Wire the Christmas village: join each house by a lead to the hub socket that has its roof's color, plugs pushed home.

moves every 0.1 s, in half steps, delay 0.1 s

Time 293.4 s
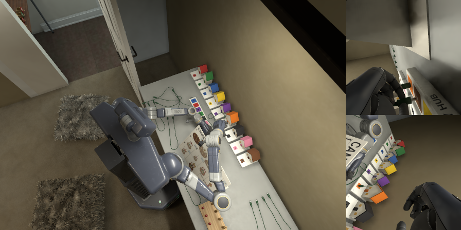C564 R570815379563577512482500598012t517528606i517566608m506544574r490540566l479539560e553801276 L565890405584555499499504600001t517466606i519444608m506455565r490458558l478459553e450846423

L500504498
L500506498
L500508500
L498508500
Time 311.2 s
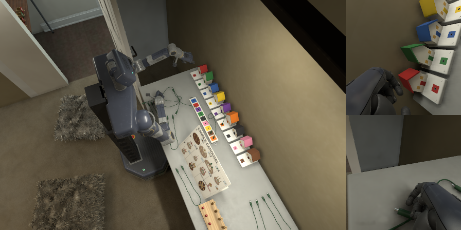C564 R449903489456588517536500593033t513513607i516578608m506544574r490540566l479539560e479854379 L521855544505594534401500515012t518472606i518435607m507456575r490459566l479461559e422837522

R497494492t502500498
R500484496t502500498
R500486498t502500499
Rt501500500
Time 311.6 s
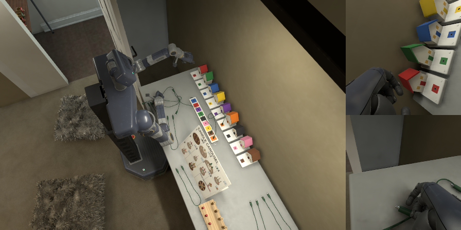C564 R449900489456588517536500593031t515515607i516578608m506544574r490540566l479539560e478854378 L521855544505594534401500515012t518472606i518435607m507456575r490459566l479461559e422837522

hold
hold
hold
hold
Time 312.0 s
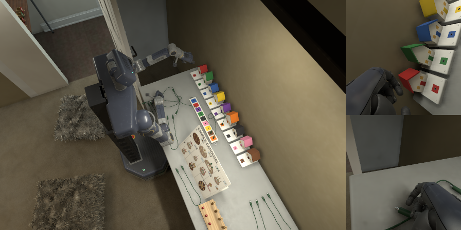C564 R449900489456588517536500593031t516515607i516578608m506544574r490540566l479539560e478854378 L521855544505594534401500515012t518472606i518435607m507456575r490459566l479461559e422837522

R498502500
hold
hold
hold
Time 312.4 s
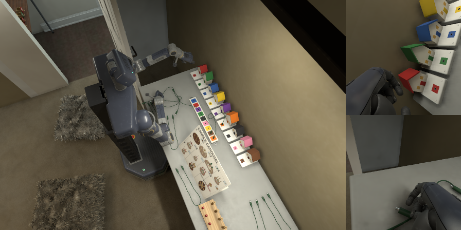C564 R449900489456588517536500593031t516515607i516578608m506544574r490540566l479539560e478854378 L521855544505594534401500515012t518472606i518435607m507456575r490459566l479461559e422837522

R500502504t501509499i501492499
R503502510t502512499i502489499
R505500512i502489500
R503500512t501507500i500495500
R503502508t500499500i500498499
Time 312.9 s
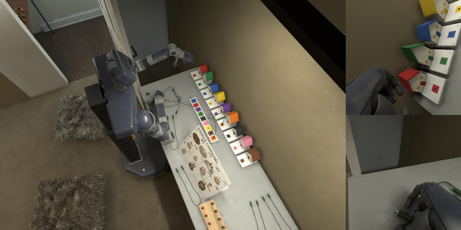C564 R450900491456588517536500593015t517526606i518567608m506544574r490540566l479539560e481853382 L521855544505594534401500515012t518472606i518435607m507456575r490459566l479461559e422837522

R500506500t500505497i502490495m500500498r500500498l500500498
R500512498t500498500i500499500m500499500r499500500l501500500
R500516498t500501500i500500501m500500501r499500500l500500501
R500516498t501509497i501493498m500500499r500500499l500500499
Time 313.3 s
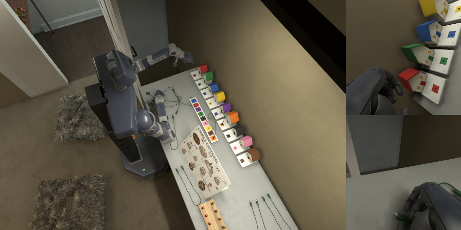C564 R450902492456588517536500593010t517528605i518563606m506543574r490540565l479539559e481853382 L521855544505594534401500515012t518472606i518435607m507456575r490459566l479461559e422837522

R498514496t500501501i499502501m500501500r500500501l500500501
R498510496t500499501
Rm500500501r500500501l500500501
Rt499494503
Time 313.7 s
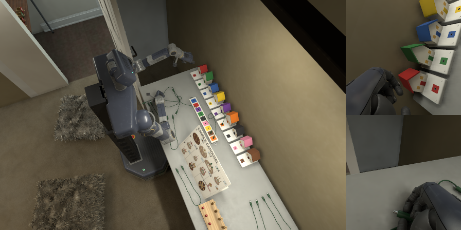C564 R450903492456588517536500593007t518532604i518565607m506544574r490540566l479539560e480853382 L521855544505594534401500515012t518472606i518435607m507456575r490459566l479461559e422837522

Rt499494503
Rt499500502i500496500
R496506496t499501502
Rt499502501i500495500
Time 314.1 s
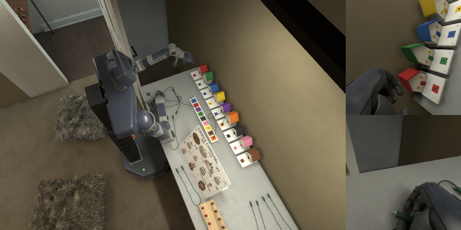C564 R450903492456588517536500593008t518531605i518564608m506544574r490540566l478539560e480853382 L521855544505594534401500515012t518472606i518435607m507456575r490459566l479461559e422837522

R498504496t499502501i500495500
Ri501495500
R498504498t500502501i501495500
Rt500502501i501495500
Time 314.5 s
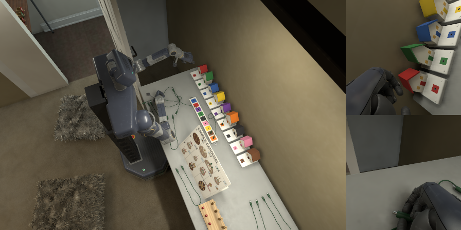C564 R450903492456588517536500593003t518533606i518559608m506543574r490540566l478539560e480853382 L521855544505594534401500515012t518472606i518435607m507456575r490459566l479461559e422837522

Ri500499500
Rt500501499i500497498r500500499l501500499
Rt500505498i501494497m500500497r500500497l501500497
Rt500507497i501492496
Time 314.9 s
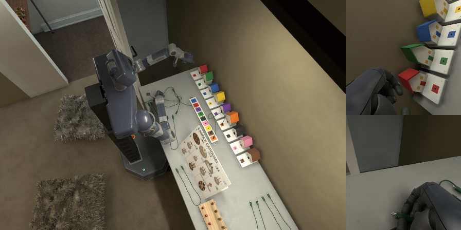C564 R450903492456588517536500593001t518534606i518557608m506544574r490540566l479539559e480853382 L521855544505594534401500515012t518472606i518435607m507456575r490459566l479461559e422837522

Rm500500497r500500497
Ri501493496m500500497r500500497l501501497
R498504498m500500497
Rm500500497r500500497
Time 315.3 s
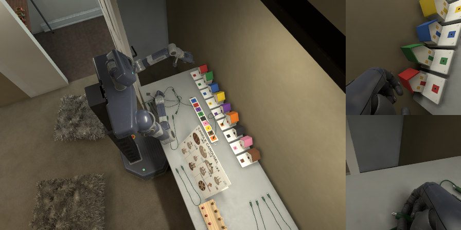C564 R450903492456588517536500593001t518534606i519556608m506544570r490540562l479540556e480853382 L521855544505594534401500515012t518472606i518435607m507456575r490459566l479461559e422837522

Rm500500497r500500497l500500498
hold
R502500498t501509496i502491495m500500497r500501497l500500498
R514476497t501510495i502490494m500500497l500501498
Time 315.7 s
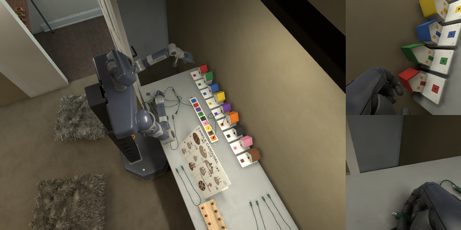C564 R450903492456588517536500593001t518534606i519556608m506544566r490540559l479540553e480853382 L521855544505594534401500515012t518472606i518435607m507456575r490459566l479461559e422837522

R530448496504502498500t501511495
R547420490510506497500m500501498r500501499
R555402488514510497500t500509496i502491495r500501499l500501499e506500467
R557394490518512497500t500508496i502492496e506498469
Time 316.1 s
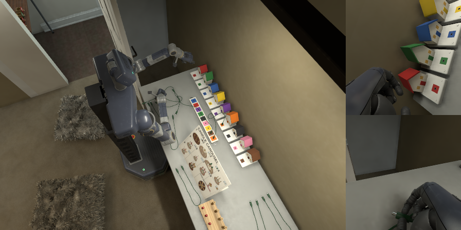C564 R458889491458588523539495592001t518534606i519556608m506544563r490541557l478541552e481853376 L521855544505594534401500515012t518472606i518435607m507456575r490459566l479461559e422837522

R557394490520514494500t500509496i502491495r499501499e500500476
R553392490522514494500t501510495i502490494r499502499e499502482
R549390490522516494500t501511495i501489494e503500490
R545390491522516494500e506496498
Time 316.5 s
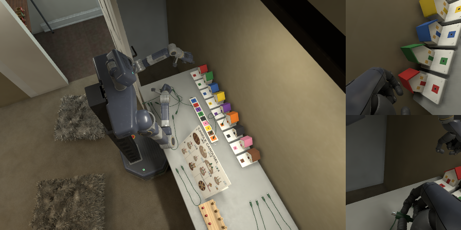C564 R470865489465585540548480585001t518535606i521556608m506545563r490543556l478542551e480854371 L521855544505594534401500515012t518472606i518435607m507456575r490459566l479461559e422837522

R539388491524516494500e510494503
R535388491524518494500t501509495i502491494e517494511
R533386491524518494500t501508496i502492495e523490518
R528386494526520496500t501509495i502491494e528488524
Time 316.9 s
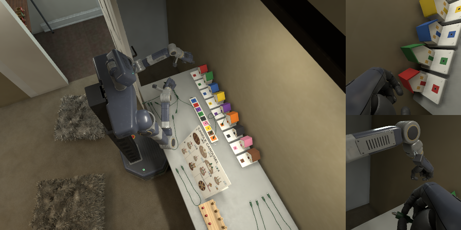C564 R480840488475578558557464573001t518535607i518556609m506545563r490543556l478542551e482853373 L521855544505594534401500515012t518472606i518435607m507456575r490459566l479461559e422837522

R522386494528520496500t501510495i502490494e529486532
R514386495530522494500i502489493e525486540
R504386496532524494500e524482550
R486392499532526494500
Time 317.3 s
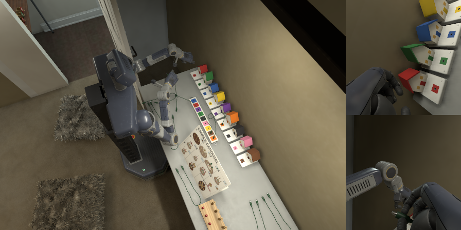C564 R485814488489564576566448554001t518535607i520556609m506545563r490543556l478542551e487850381 L521855544505594534401500515012t518472606i518435607m507456575r490459566l479461559e422837522

R472396500532528496500
R468392502532526496500
R470388502526520496500e524444608
R474386502518514499500e529420618
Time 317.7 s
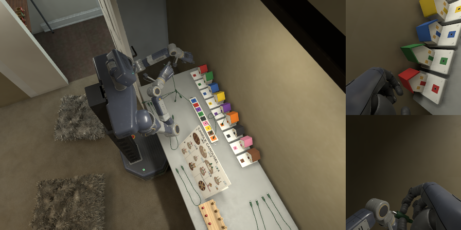C564 R480789490507546589571436528001t518535607i521556609m506545563r490543556l478542551e490843400 L521855544505594534401500515012t518472606i518435607m507456575r490459566l479461559e422837522

R478382502510508499500e523404619
R482380501506504500500e514394609
R486380501e505388596
R490384501502502498500t502511495e500388580
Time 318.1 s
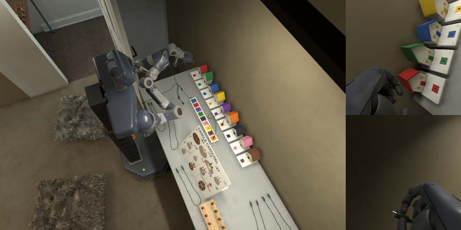C564 R476762491512539591573434519001t518535607i521556609m506545563r490543556l478542551e493821423 L521855544505594534401500515012t518472606i518435607m507456575r490459566l479461559e422837522

R494392498e497394562
R498414496e497416540
R500440496502500500500
R500472498
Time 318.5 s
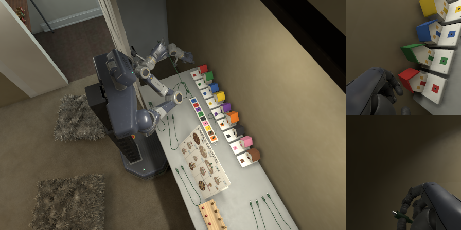C564 R475741491513539591572433519001t518535607i521556609m506545563r490543556l478542551e493804433 L521855544505594534401500515012t518472606i518435607m507456575r490459566l479461559e422837522

hold
R500502496
R500502496
hold
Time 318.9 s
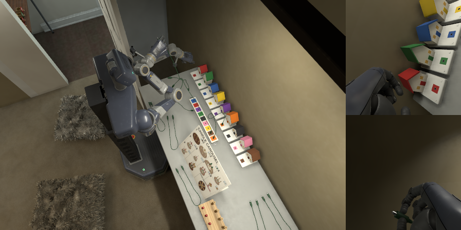C564 R476739491513539591572433518001t518535607i521556609m506545563r490543556l478542551e492803433 L521855544505594534401500515012t518472606i518435607m507456575r490459566l479461559e422837522

hold
hold
Rt503511494
hold
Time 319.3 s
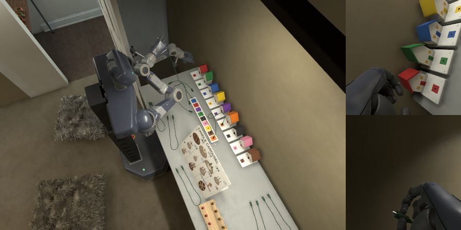C564 R476739491513539591572433518001t518535607i521556609m506545563r490543556l478542551e493803433 L521855544505594534401500515012t518472606i518435607m507456575r490459566l479461559e422837522

hold
hold
hold
hold
